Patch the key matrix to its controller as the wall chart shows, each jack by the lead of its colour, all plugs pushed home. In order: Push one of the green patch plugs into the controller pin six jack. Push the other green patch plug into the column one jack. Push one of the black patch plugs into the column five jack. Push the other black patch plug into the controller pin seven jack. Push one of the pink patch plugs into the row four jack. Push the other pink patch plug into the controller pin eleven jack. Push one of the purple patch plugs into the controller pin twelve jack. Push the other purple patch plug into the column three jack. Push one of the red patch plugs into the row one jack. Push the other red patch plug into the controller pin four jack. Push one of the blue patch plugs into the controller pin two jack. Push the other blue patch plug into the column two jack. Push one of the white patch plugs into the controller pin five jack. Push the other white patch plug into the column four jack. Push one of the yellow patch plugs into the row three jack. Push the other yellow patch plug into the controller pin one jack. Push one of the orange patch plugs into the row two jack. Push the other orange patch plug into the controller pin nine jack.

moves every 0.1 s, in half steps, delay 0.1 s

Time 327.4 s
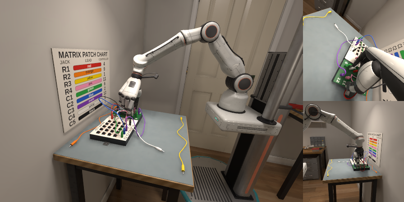C520 R480587443496598519472517405048t521520677i520617678m509562606r486557594l470556584e578470462

R501468497i500503500
R503466501i501495500
R501468502i500493500
R501472502
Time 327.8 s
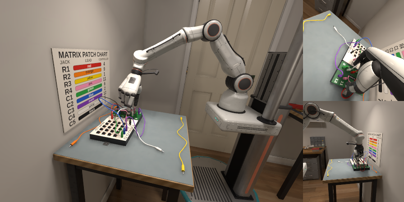C520 R480580443496598519472517406048t521519677i521615678m509562606r486557594l470556584e580468461

R503482501
R503492501i500499500
hold
hold
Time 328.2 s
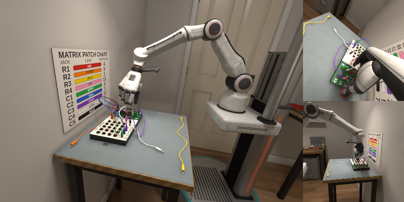C520 R480578443496598519472517406047t521519677i521613678m509562606r486557594l470556584e580467462

hold
hold
hold
R503496498499500507500t501503496i501495490
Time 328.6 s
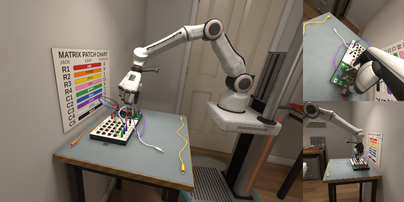C520 R480578443496598519472517406047t521520677i521613678m509562606r486557594l470556584e580467462

R507496496500498516500t501508489i502489481
R510494494503498526500t502511480i502490481
R512494493504498532500t501506486i502491489
R514494492503498535500t500502491i501490496
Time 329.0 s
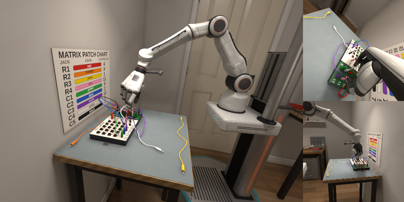C520 R480578441476595521470513405028t523531658i524599658m509562606r486557594l470556584e589461461

R514494492504498537500t500506496i501490498
R514492492502500533500t501511497
R512492493503500530500i501493498
R510492494504500528500t501506499i501493498
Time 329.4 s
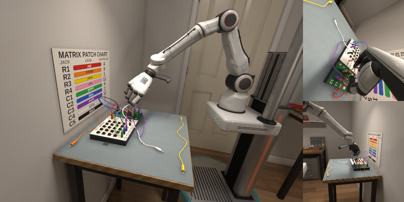C520 R481577440456587523468509406015t524540655i524591658m509562606r486557594l470556584e599454459

R511496496503500521500t501505499i501494499
R511498496502500520500t500498499i501497498m500500499
R510498497502500520500t501506497i502490495m500500497r500500497l500500498
R510500497503498521500t500501501i500499500m499500500r500500501l500499501
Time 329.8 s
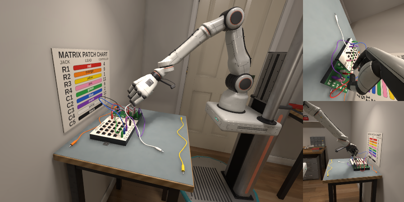C520 R482576439441577525466505406006t525545653i526583655m509562604r486557592l469556583e603452459

R509498495505498520500t500504501m500500501r500500501
R509496495504500519500t500503500i500498500m500500501r500500501l501500501
R509498495503502521500t500501500i500501500m500500501l501500500
R509502495503502526500t500501500
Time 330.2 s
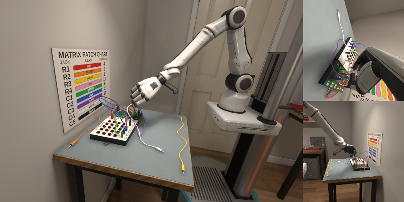C520 R483575438430566527465501406004t525547654i526585656m509562605r486557594l470555584e605452458

R508504498504502523500
R504508503503502514500i499501500
R497512504
R497516504501500502500
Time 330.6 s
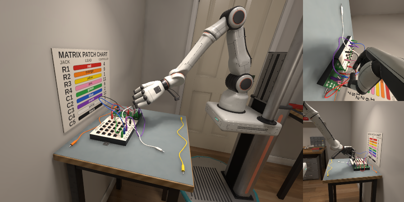C520 R483577438425559529464500407005t525548654i525586656m509562606r486557594l470555584e602453457

R497516502
R497518502
R495518503
R494520506
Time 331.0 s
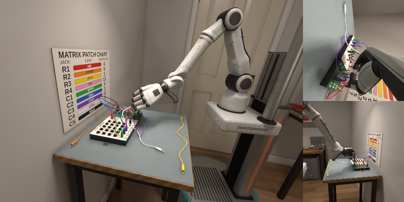C520 R482582438425559529464500407005t525548654i525586656m509562606r486557594l470555584e598455457

R492520507
R491520505
R490518506
R491514505t500499501
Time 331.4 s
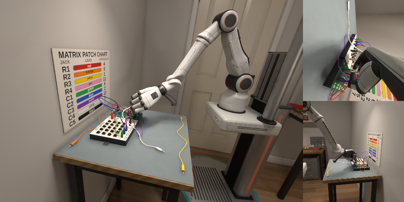C520 R479586439425559530464501407003t524549653i525586656m509562606r486557594l470555584e593457457

R494508506
hold
hold
Rt502498501
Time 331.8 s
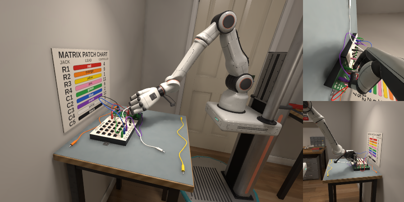C520 R478586439425559530464501407004t523548654i525586656m509562606r486557594l470555584e592458457

Rt502497502
Rt501502501i500496500
Rt501504500i501495500
Rt501505500
Ri501495500
Rt501503500i500495500
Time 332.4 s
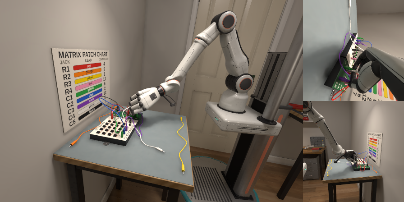C520 R479586440425559530464501407000t523553654i526581657m509562606r486557594l470555584e592458457

Rt501503500i500495500
Rt501504500i500495500
Rt501504500i501495500
Rt502505497i501494496m500500499l500500499
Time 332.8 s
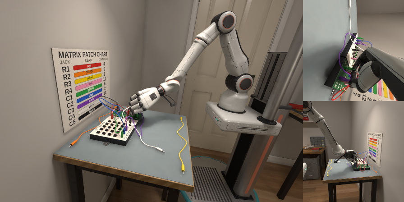C520 R478586440425559530464501407000t523554655i526577658m509562606r486557594l470555584e592458457

Rt503516492i503484490m500500496r500501496l500501497
Rt505524486i505476484m500499495r500500496l501500496
Rt505526485i505475483m500500495r500500496l501501496
R503504501m500500495r500500496l501501496
